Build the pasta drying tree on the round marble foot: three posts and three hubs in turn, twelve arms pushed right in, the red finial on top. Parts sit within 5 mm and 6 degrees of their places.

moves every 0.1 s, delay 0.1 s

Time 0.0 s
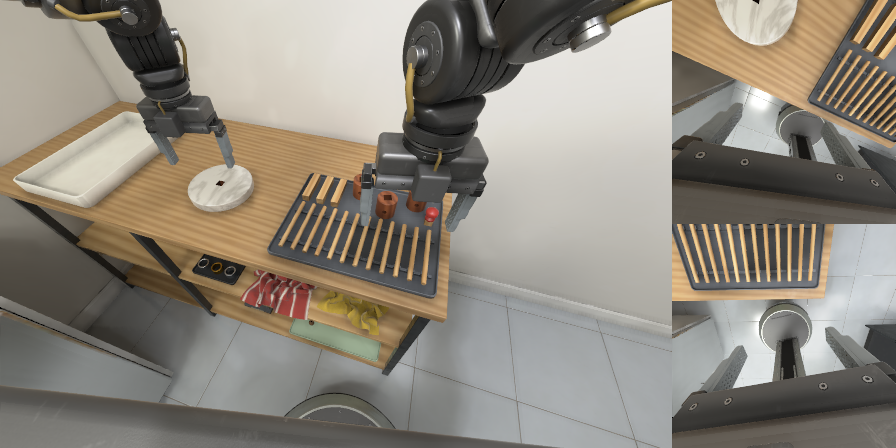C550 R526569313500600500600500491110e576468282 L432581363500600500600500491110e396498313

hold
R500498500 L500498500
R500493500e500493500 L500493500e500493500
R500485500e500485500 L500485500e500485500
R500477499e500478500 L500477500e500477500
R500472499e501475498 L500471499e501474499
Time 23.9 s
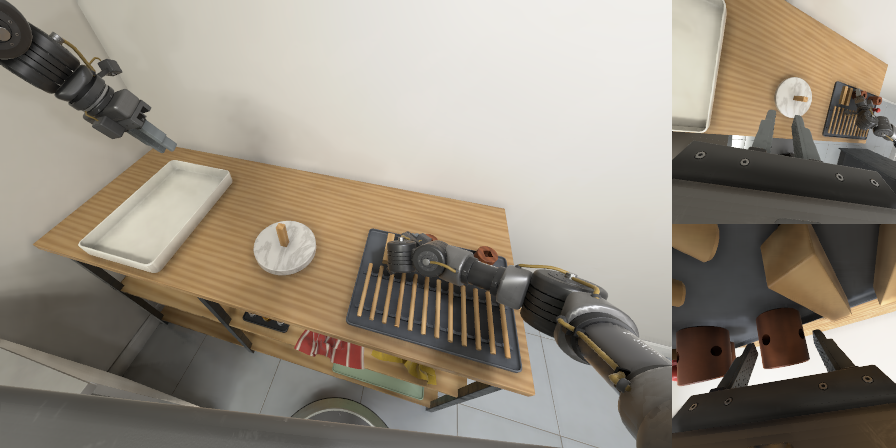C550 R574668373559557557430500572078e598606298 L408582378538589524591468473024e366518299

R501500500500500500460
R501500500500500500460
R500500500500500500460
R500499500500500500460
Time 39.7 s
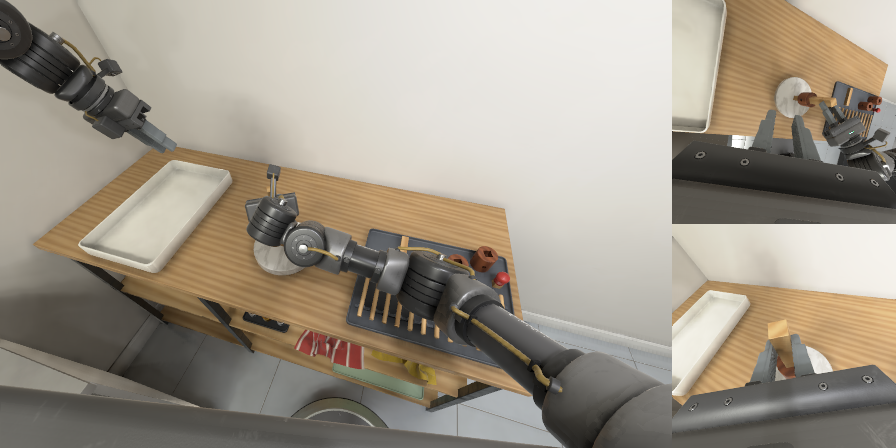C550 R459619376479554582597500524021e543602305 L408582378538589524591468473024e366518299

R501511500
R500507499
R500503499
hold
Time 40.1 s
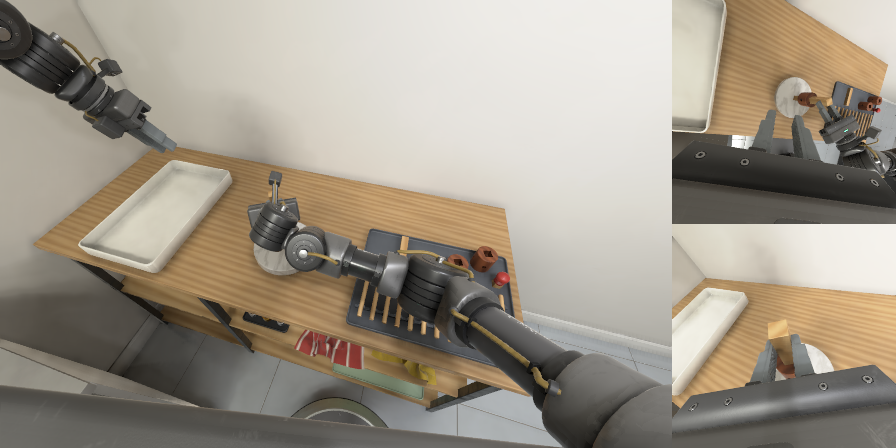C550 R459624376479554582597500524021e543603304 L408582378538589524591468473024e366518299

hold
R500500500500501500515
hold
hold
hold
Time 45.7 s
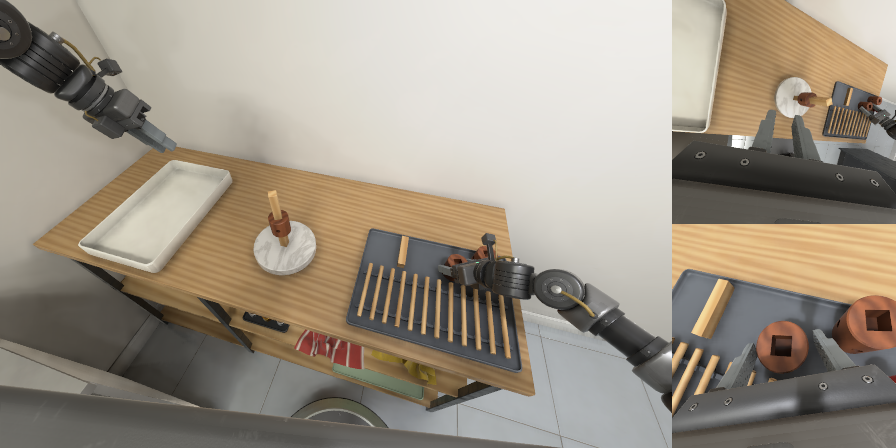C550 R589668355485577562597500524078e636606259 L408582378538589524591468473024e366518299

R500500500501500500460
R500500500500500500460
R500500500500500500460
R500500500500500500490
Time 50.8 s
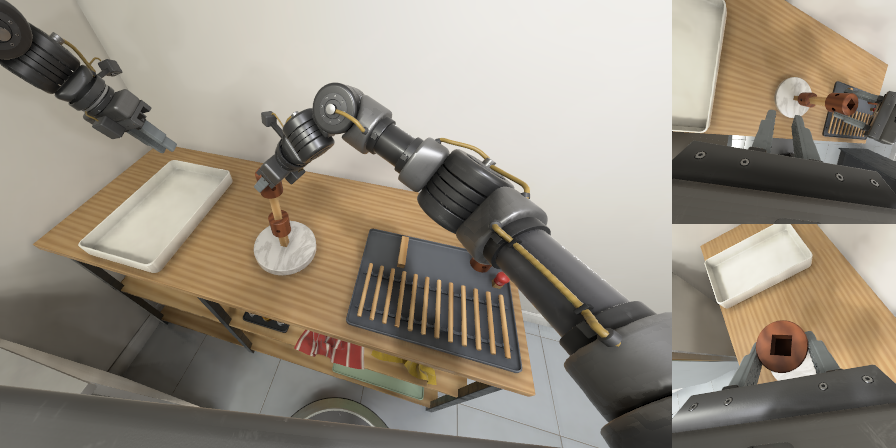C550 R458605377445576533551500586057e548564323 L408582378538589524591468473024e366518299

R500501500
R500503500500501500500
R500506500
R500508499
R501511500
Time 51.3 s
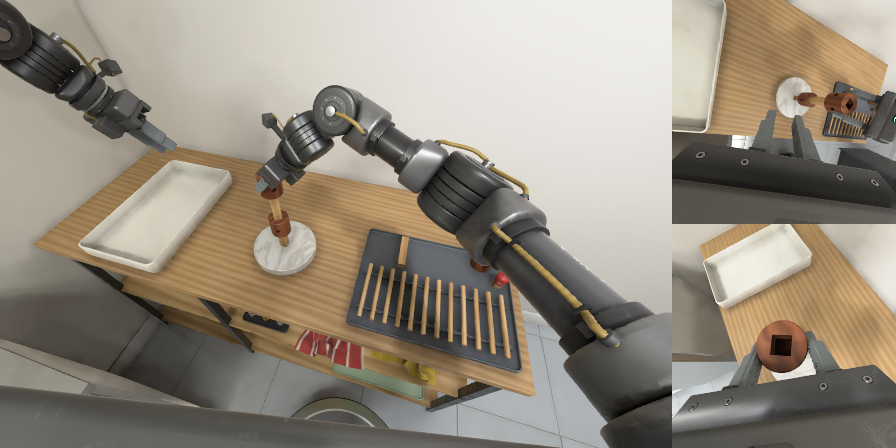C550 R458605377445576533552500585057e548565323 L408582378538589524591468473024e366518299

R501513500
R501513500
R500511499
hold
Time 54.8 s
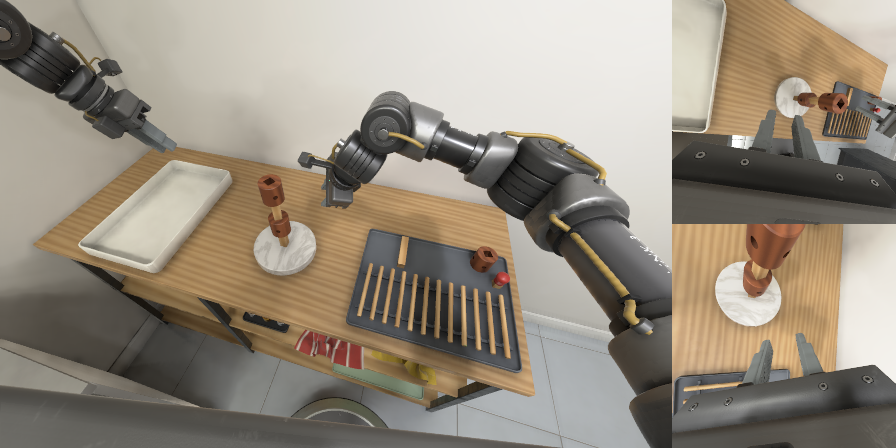C550 R496616373469585543494453588034e575560325 L408582378538589524591468473024e366518299

R553537497510479475500
R553537496510479475500
R553537495510480475500
R553536494510481474500
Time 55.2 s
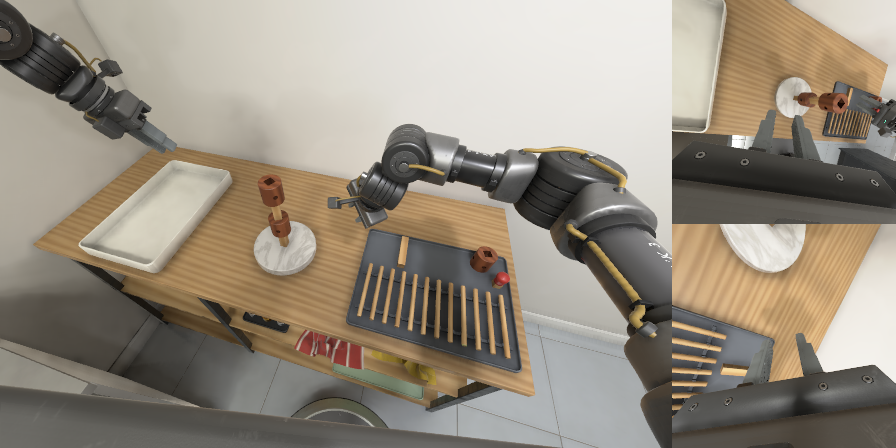C550 R514628372483586548459450576034e586563323 L408582378538589524591468473024e366518299

R551535493509481473500
R550536493508481473500
R548536492508482472500
R545537492508483472500
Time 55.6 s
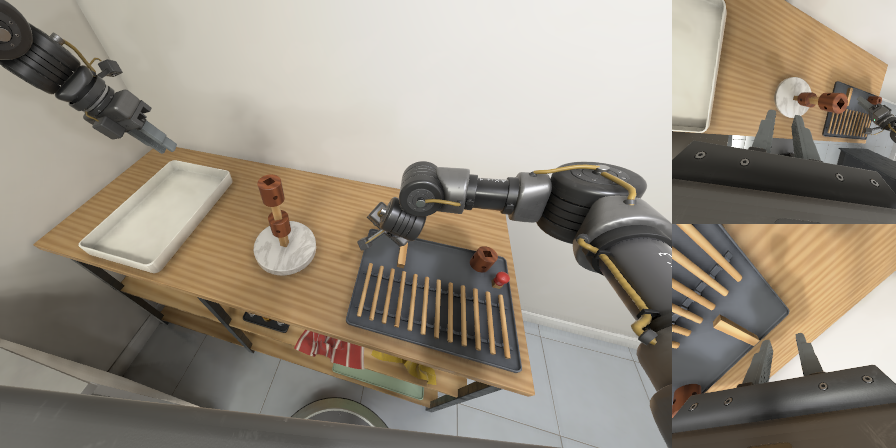C550 R536644369501582557422464552034e594567320 L408582378538589524591468473024e366518299

R540538491507484472500
R529535493505488476500
R518528496504491482500
R507516499502495490500
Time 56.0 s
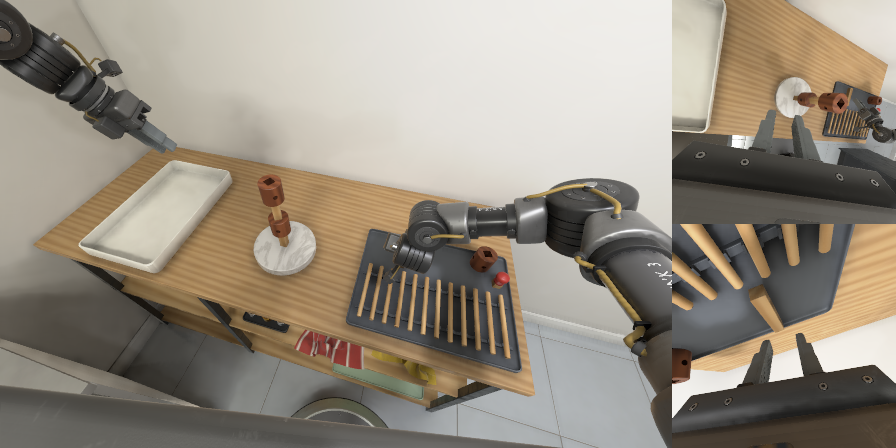C550 R551658366516573566406492532034e596573318 L408582378538589524591468473024e366518299

R503507500
R500501500500500499500
R500500499
hold
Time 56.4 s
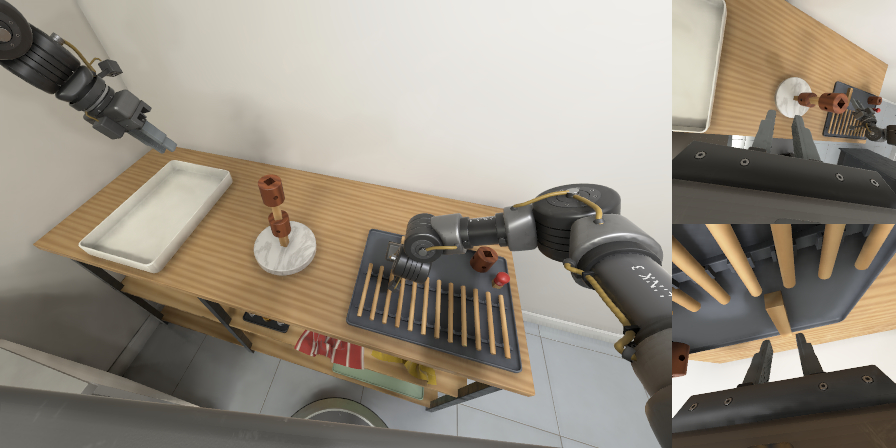C550 R554662366519571568404500527034e594575318 L408582378538589524591468473024e366518299

hold
R499512499
R499523499
R499528499
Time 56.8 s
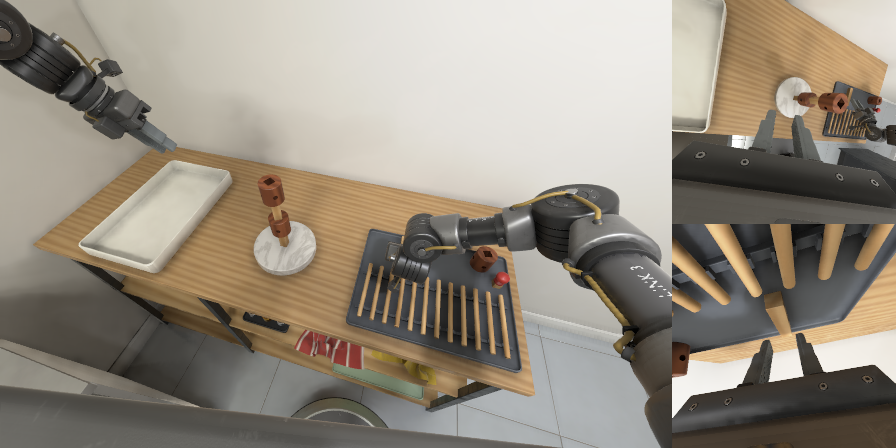C550 R553663366520571568404500528034e593576318 L408582378538589524591468473024e366518299

R500522500
R500515500
R500509499
hold
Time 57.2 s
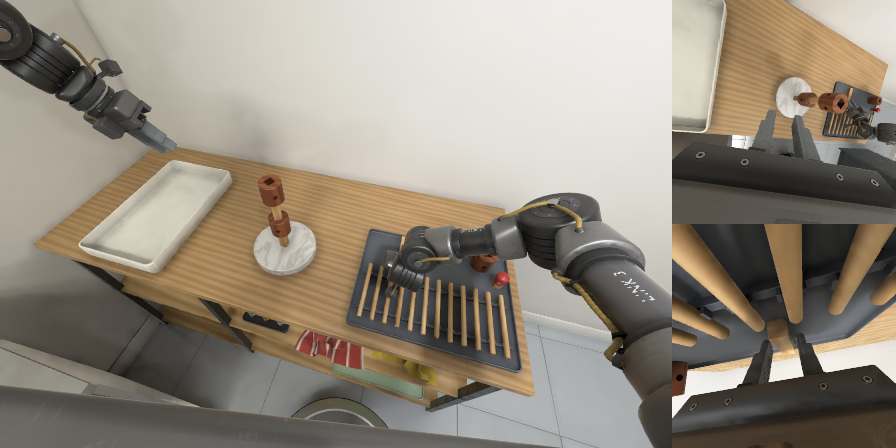C550 R553672366520571568404500528034e591580317 L408582378538589524591468473024e366518299

hold
hold
R501500500500500500467
hold
R500500500
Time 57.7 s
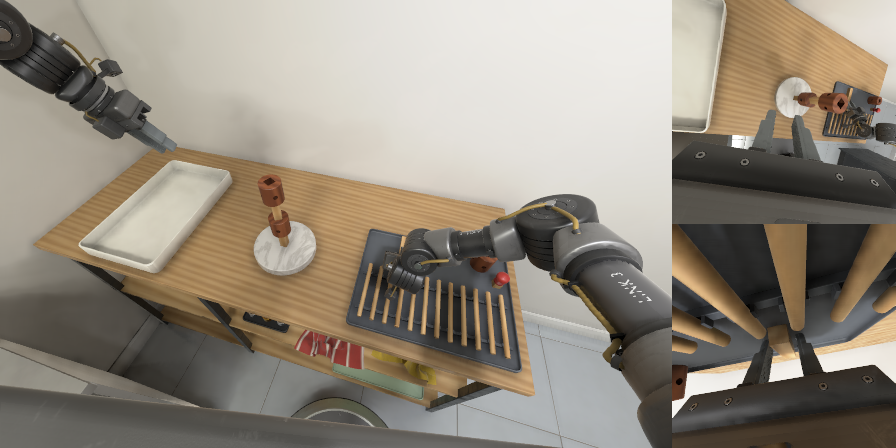C550 R553673366520571568404500528034e591580317 L408582378538589524591468473024e366518299

hold
hold
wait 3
R500489500
R500476500500500502500
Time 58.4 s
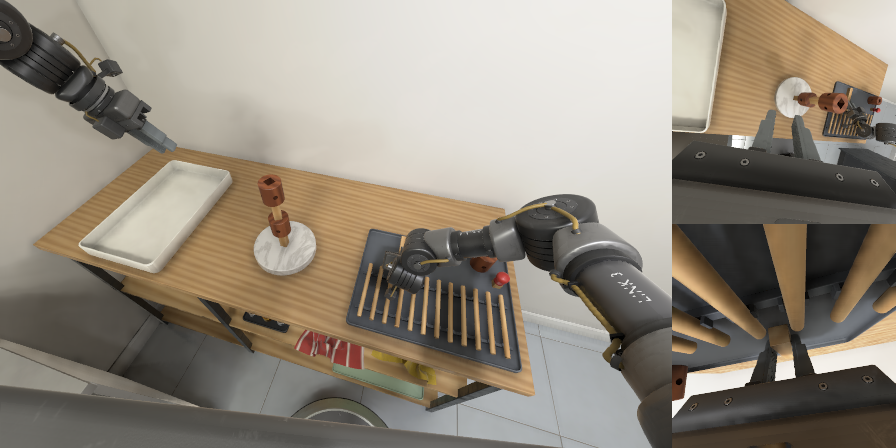C550 R553673366520571568404500528021e591580317 L408582378538589524591468473024e366518299

R495460501500504510500
R490451502499509518500e524478500
R481446504498513525500
R474446506496514528500
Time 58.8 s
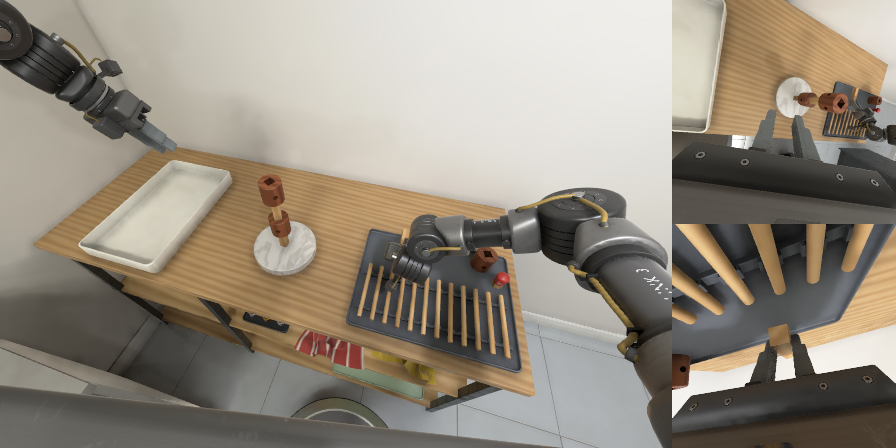C550 R551661366515573567406489532021e597575317 L408582378538589524591468473024e366518299

R467448507495515530500
R462449509494516530500
R459451509493517529500e491481507
R456452509492518528500e486479510
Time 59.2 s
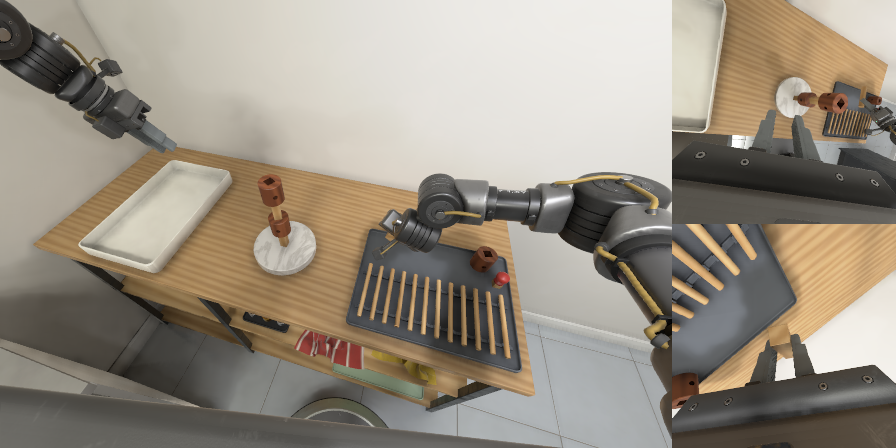C550 R540641368498579561424459551021e601568317 L408582378538589524591468473024e366518299

R454453510491519528500
R451454509491519527500
R449454510490520526500
R448455509490520525500e470482511
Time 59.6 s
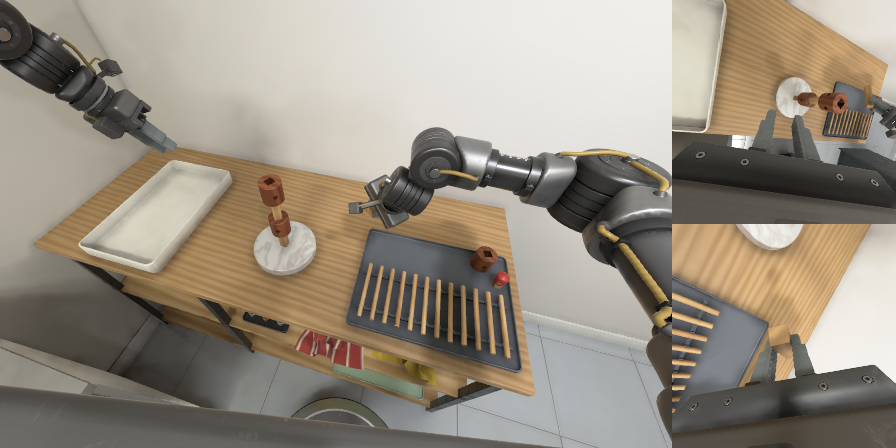C550 R525625372484582555453445569021e594560321 L408582378538589524591468473024e366518299

R447455509489521525500e467474510
R445455508490521525500e466473508
R444454507489521524500e463477507
R442455505489522524500e458485505 Le500500500
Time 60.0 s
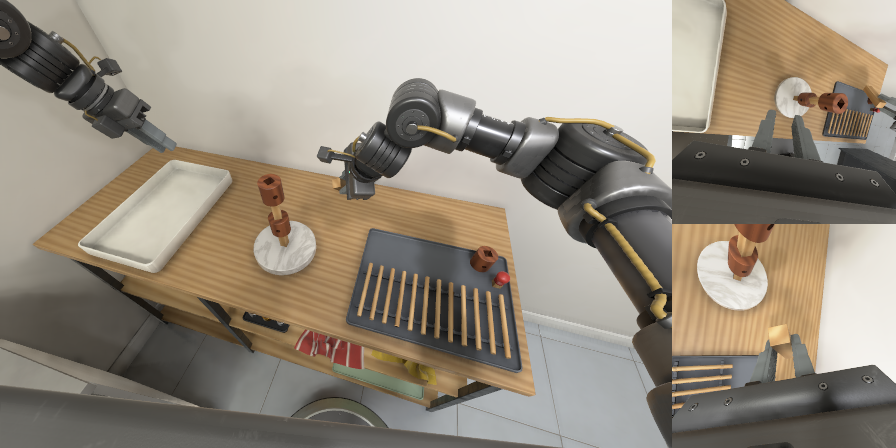C550 R502605375469581550498448585021e582552325 L408582378538589524591468473024e366518299

R441454504489523523500
R441456503489523523500
R443458500489523523500
R446463498489523523500
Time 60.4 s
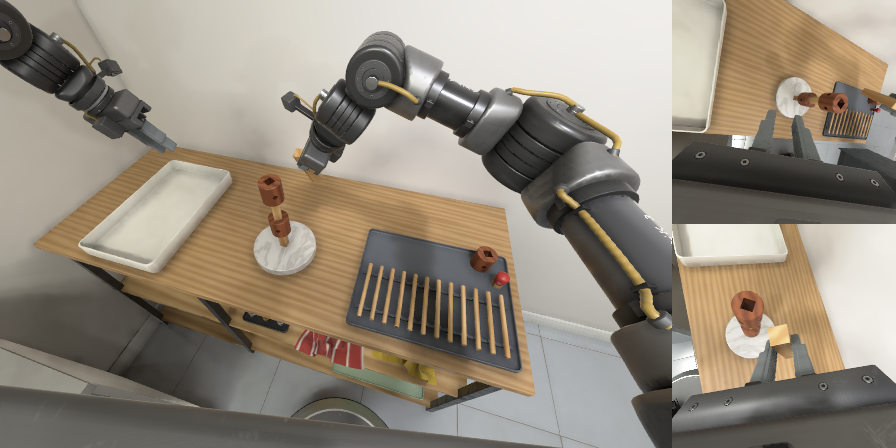C550 R480588377459578548538467586021e565546326 L408582378538589524591468473024e366518299

R454477496489523522500
R464492495490521520500
R479507497493514514500
R492513499
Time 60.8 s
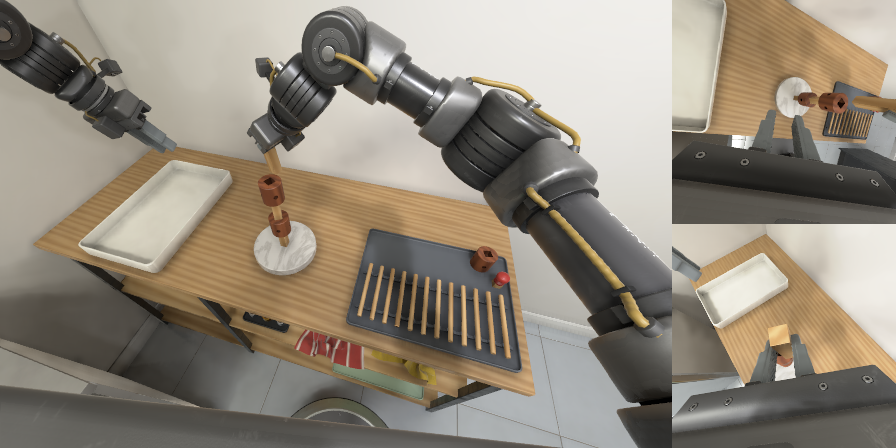C550 R462579376452572550568494573021e551545325 L408582378538589524591468473024e366518300

R500512500
R501508500
R501503499
hold
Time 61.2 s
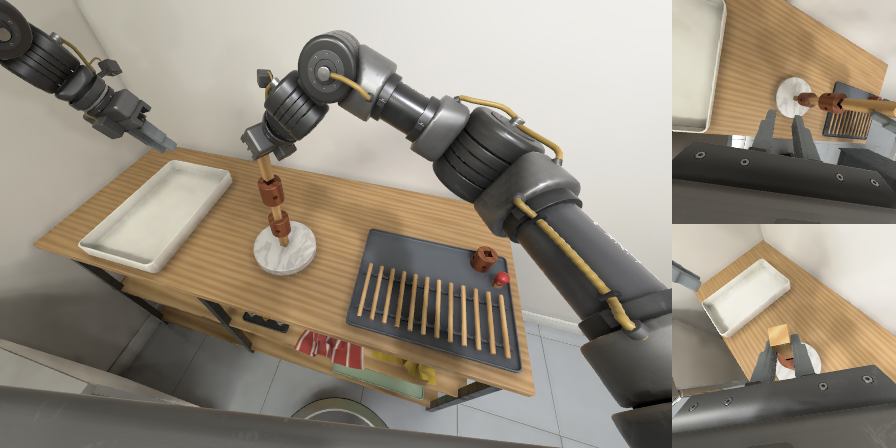C550 R459583376451571551572500569021e550549325 L408582378538589524591468473024e366518299

hold
hold
hold
hold
R501501500
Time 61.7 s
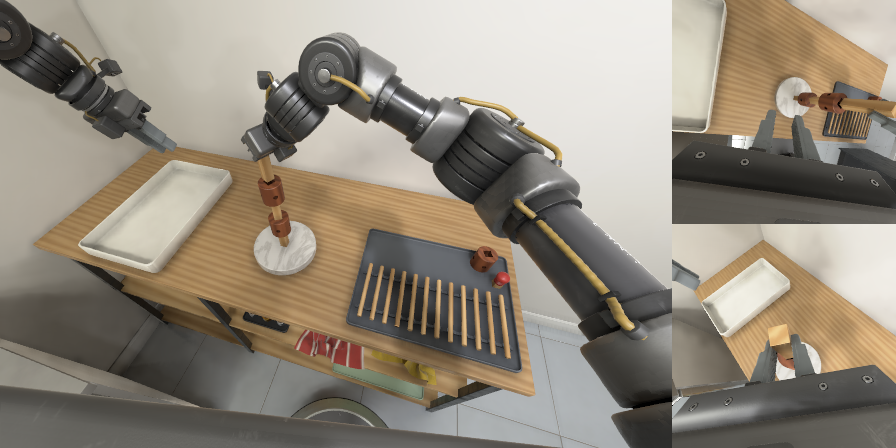C550 R459583376451571551572500570021e550550325 L408582378538589524591468473024e366518299

R501502500
R501506500
R501508500
R501511500
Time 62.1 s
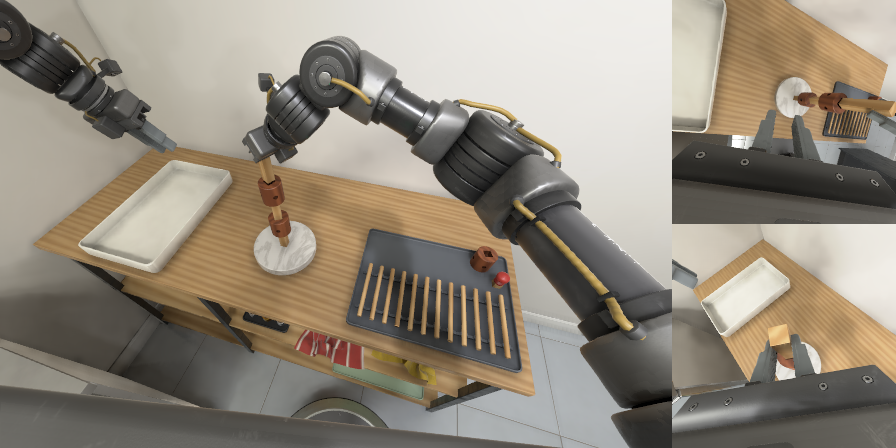C550 R460585376451571551572500570021e551550325 L408582378538589524591468473024e366518299

R500512500
R500513499
R500511499
hold
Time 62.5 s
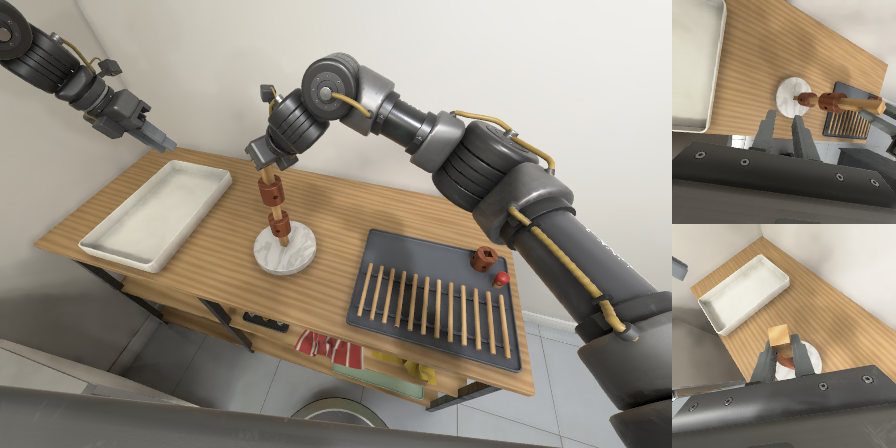C550 R460589376451571551572500570021e551554325 L408582378538589524591468473024e366518299

R501502500
hold
hold
hold
R500501500499500500515
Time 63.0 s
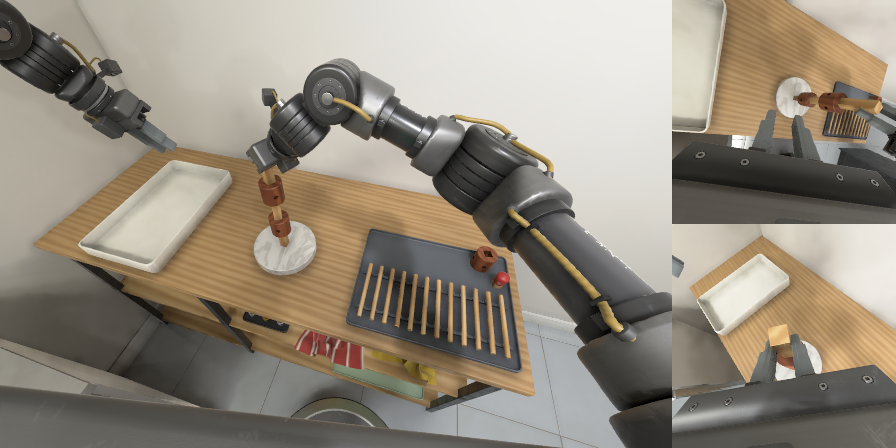C550 R460590376451571551572500570021e552555325 L408582378538589524591468473024e366518299

hold
hold
R500500500
hold
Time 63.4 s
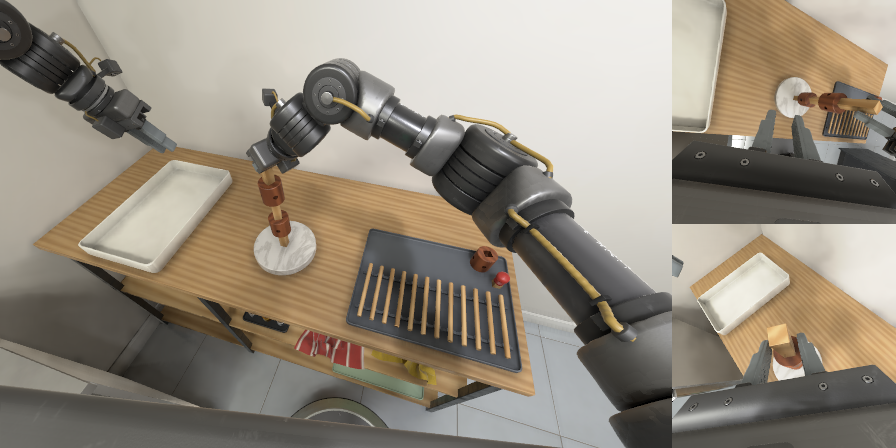C550 R460591376451571550572501570036e551555325 L408582378538589524591468473024e366518299

hold
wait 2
R504490496
R510480492
R523472487501498500500e524482504
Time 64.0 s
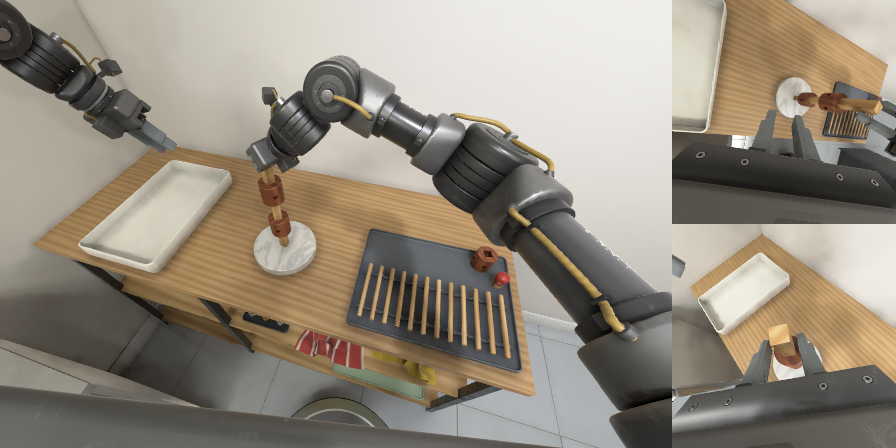C550 R460589375451571550572501569036e552555325 L408582378538589524591468473024e366518299

R537474485500496500540e540479505
R553493490500494499540e556493503
R562515496499494499540e564513499
R566532502499493499527e567528494
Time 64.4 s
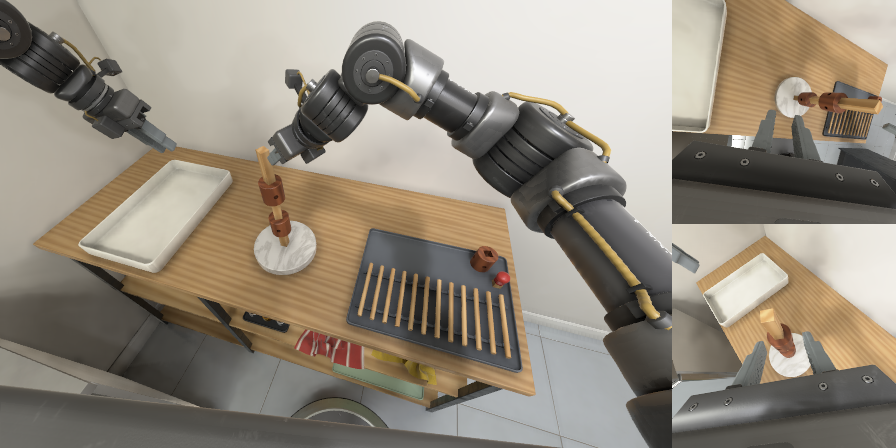C550 R472581371449571549569500572051e565549327 L408582378538589524591468473024e367518300

R566536504500493499500e566532488
R565537504500493499500e563532483
R563535503500494500500e559528479
R563536502500495500500
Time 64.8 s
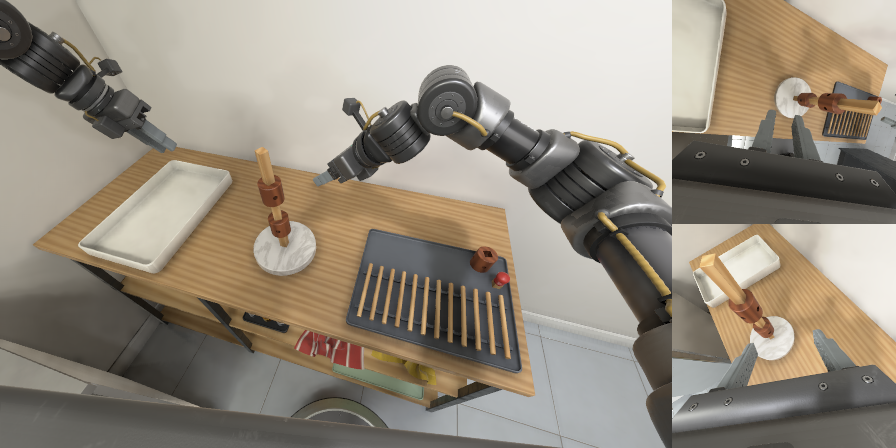C550 R500595372446572544562499579078e590560322 L408582378538589524591468473024e366518299

R564535502500494500500
R565534503500494499500
R566534503499494499500
R566533502500495499500
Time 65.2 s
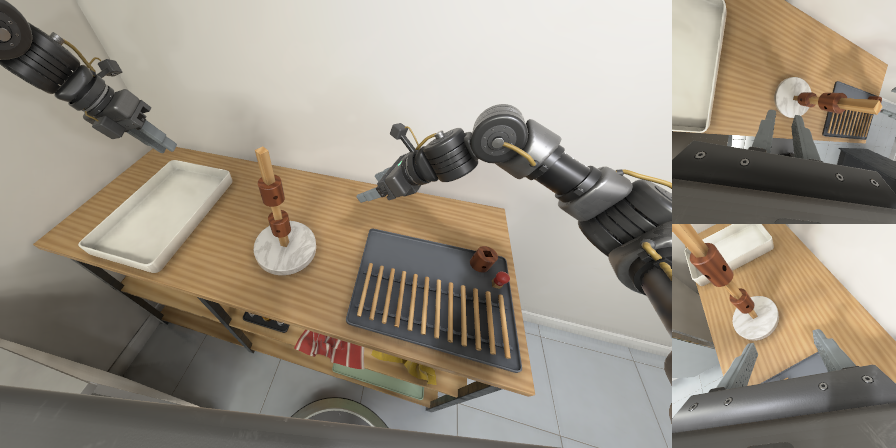C550 R524609373443572539555498583078e610569313 L408582378538589524591468473024e366518299

R565531500500494500500
R567531499500494500500
R567530498499494500500
R567529496499494499500
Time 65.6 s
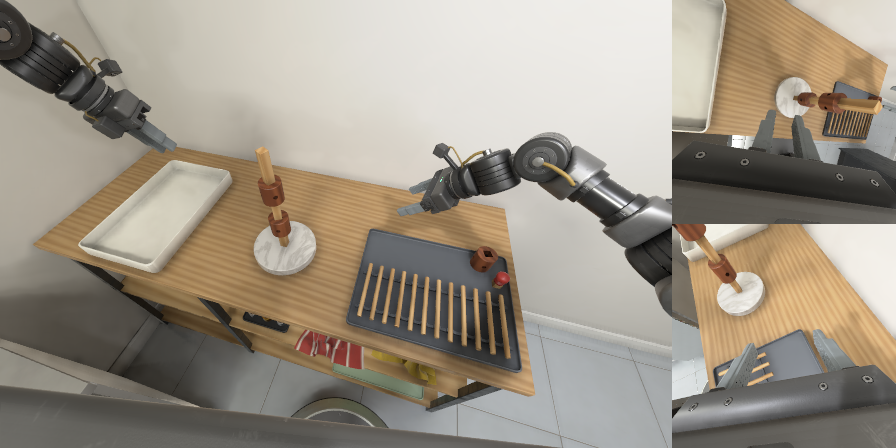C550 R549621373440572534549499587078e625574301 L408582378538589524591468473024e366518299

R568528495499494499500e523495478
R568527493499494498500
R569525491499494498500
R568525487499494498500
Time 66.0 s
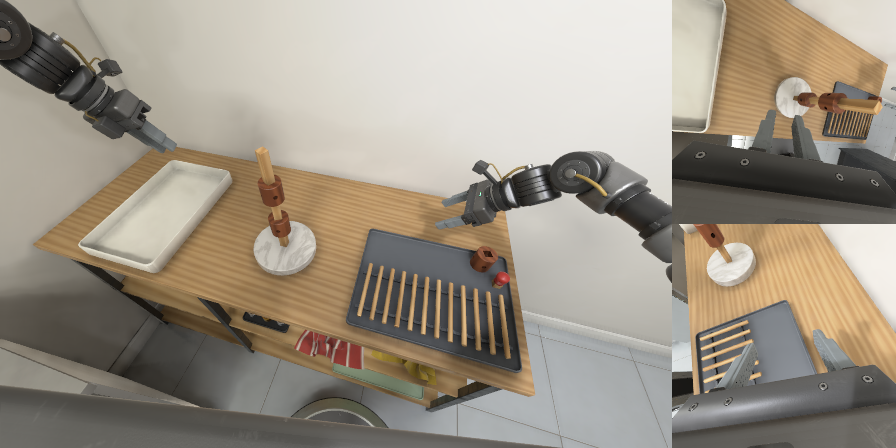C550 R575631371439574529541499591078e634573293 L408582378538589524591468473024e366518299

R568525484499494498500
R566526481499493498500
R563527480499493498500
R548527482499494498500
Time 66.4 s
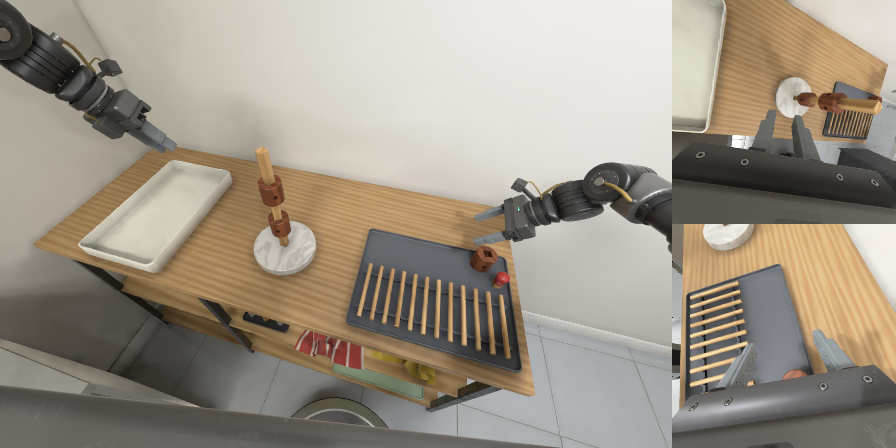C550 R598640366438575523534499594078e637571289 L408582378538589524591468473024e366518299

R531525487499495498500
R514516493
hold
hold
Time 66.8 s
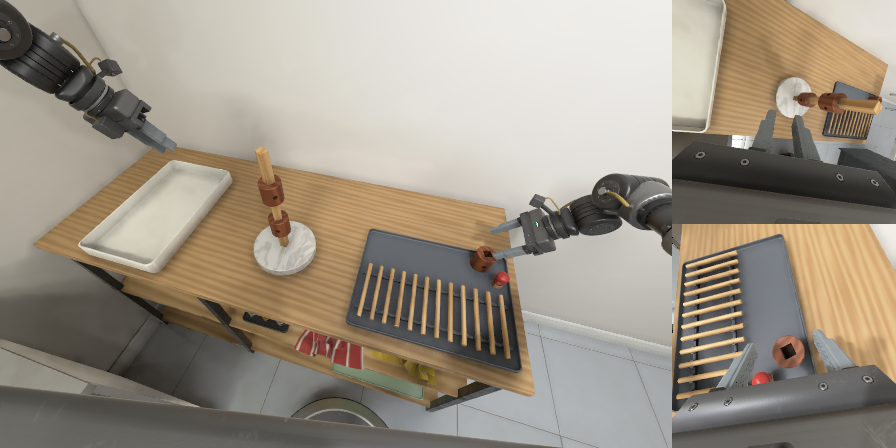C550 R612649360438576518528500596078e635571293 L408582378538589524591468473024e366518299

hold
hold
R500517500
R500532500
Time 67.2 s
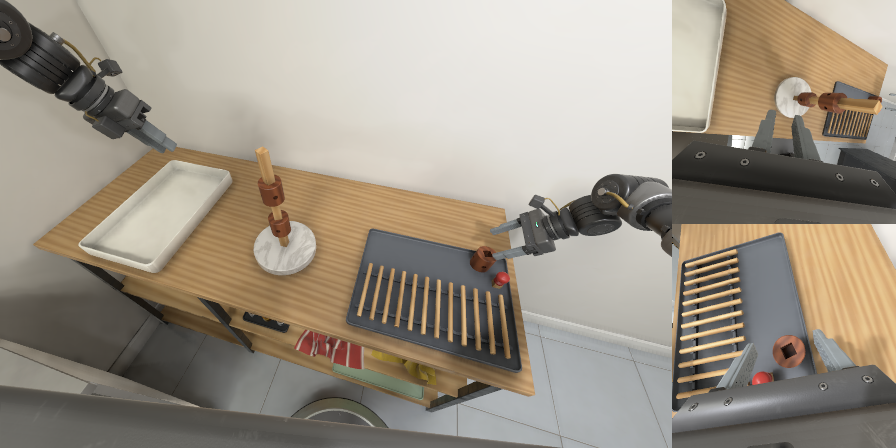C550 R612649360438577518528500596078e635571293 L408582378538589524591468473024e366518300

R500539500499500500500
R500531501
R500521500
R500513500
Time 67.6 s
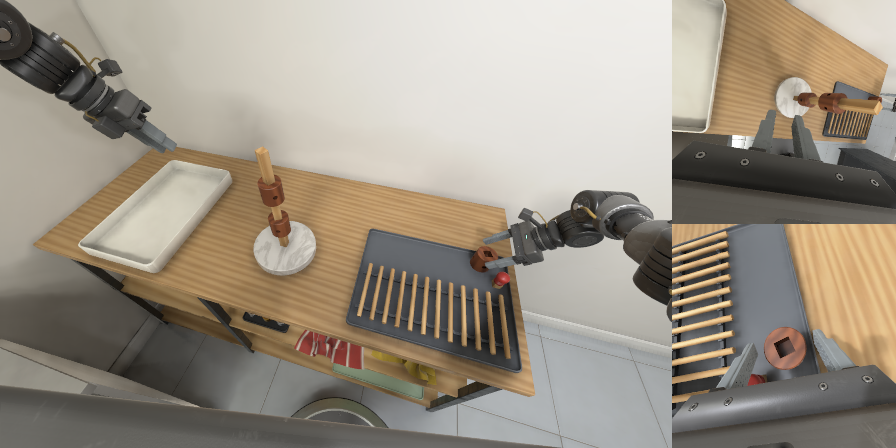C550 R612662360438577517528501596078e627577298 L408582378538589524591468473024e366518299

hold
hold
R500500500
R500501500500500500460
R500500500500500500460
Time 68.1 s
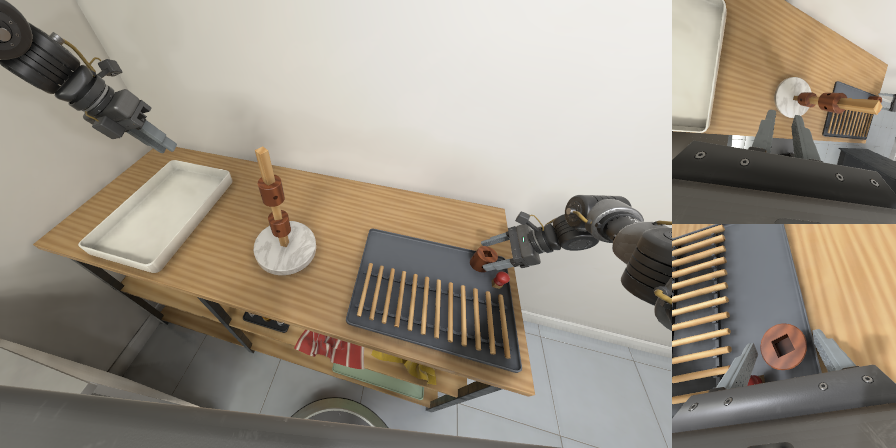C550 R612664360438577518528500596078e624579299 L408582378538589524591468473024e366518299

R500500499500500500460
hold
R500500499500500500460
R500500500500500500490
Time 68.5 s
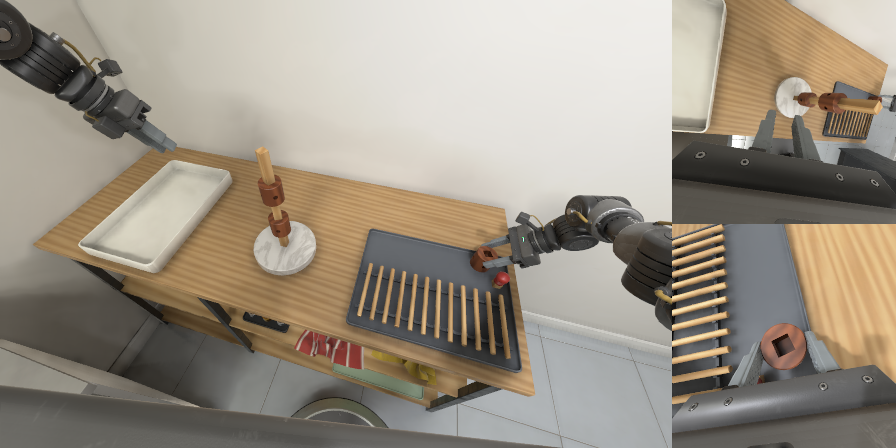C550 R612664360438577518528500596057e624579299 L408582378538589524591468473024e366518299

R500500500500500500490
R500500500500500500490
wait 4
R500489500
R498476501
R490459503499500500500
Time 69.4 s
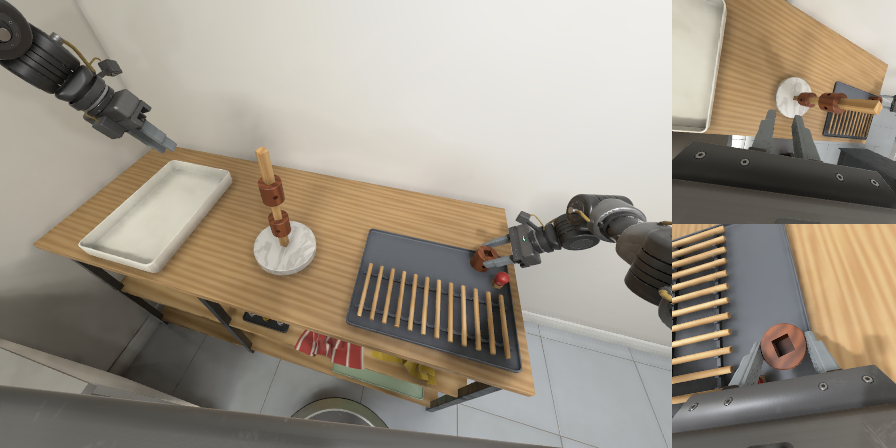C550 R612664360438577517528500596057e625579299 L408582378538589524591468473024e366518299

R477449504499499500500
R461447508498498499500
R448451511498498499500e507482500
R438455513497498499500
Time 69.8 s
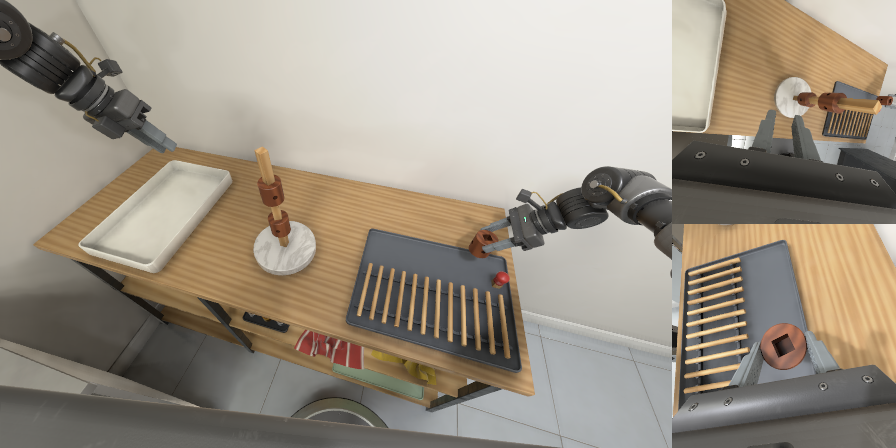C550 R602645363439578516527502596057e634571294 L408582378538589524591468473024e366518300

R436458513498499499500
R435460512498499499500
R435460511
R436460510498500500500
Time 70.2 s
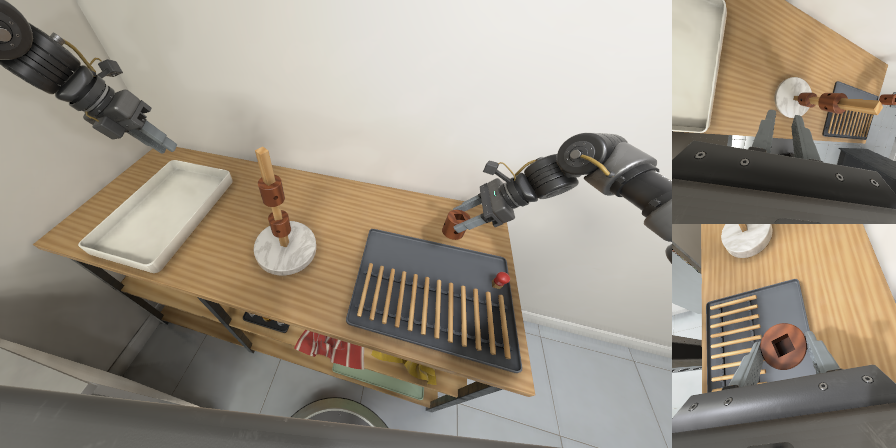C550 R581631367440579513526504597057e631567297 L408582378538589524591468473024e366518299

R435460510e475482526
R434460510499500499500e472476526
R435460509500501499500e470476527
R435460507e466480526
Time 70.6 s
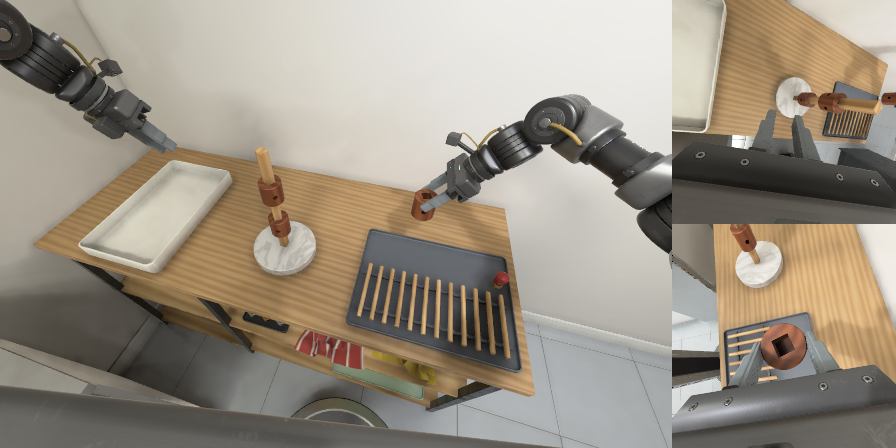C550 R556616371441580511526505596057e622560307 L408582378538589524591468473024e366518299

R435459506500502500500e463479524
R435460506500502500500e460473523
R435460506500503500500e458470522
R435460505501504501500e456471519
